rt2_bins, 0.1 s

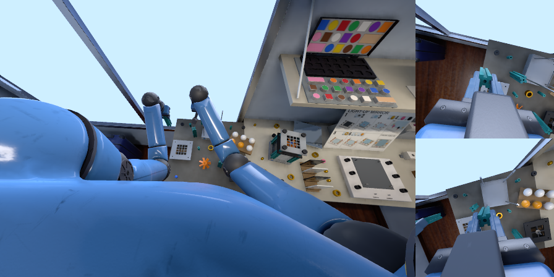R 542 176 299, 30 4 -95, 13 -99 -1, 25. L 508 408 229, 28 7 -96, 23 -97 0, 25. Base. Camera 91 17 935, 43 12 -89, 28 -96 0

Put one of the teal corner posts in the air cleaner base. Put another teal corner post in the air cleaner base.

0 127 128 126 128 128 128 255 128 128 128 128 128 128 255 128 128 128
